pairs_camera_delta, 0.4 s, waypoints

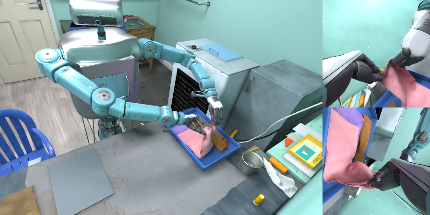R 211 123 913, 72 69 -3, 54 -53 65, 0, tips 12 42 124, 23 47 125, 1 51 127. L 276 79 935, 3 99 12, -31 -11 95, 0, tips 15 -38 125, 21 -50 126, 4 -48 125. Base. Camera 814, 9 -77 -64

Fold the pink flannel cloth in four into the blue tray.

R: position x=-12 y=-3 z=+17 rotation rx=-3.7 ry=-5.9 rz=-1.6 thumb thumb_x=+6 thumb_y=+24 thumb_z=-10 index index_x=-4 index_y=-15 index_z=-7 middle middle_x=+4 middle_y=-12 middle_z=-7 | L: position x=-18 y=-11 z=+27 rotation rx=-1.9 ry=-0.5 rz=-1.1 thumb thumb_x=+3 thumb_y=-28 thumb_z=-12 index index_x=-2 index_y=+19 index_z=-9 middle middle_x=+1 middle_y=+8 middle_z=-4
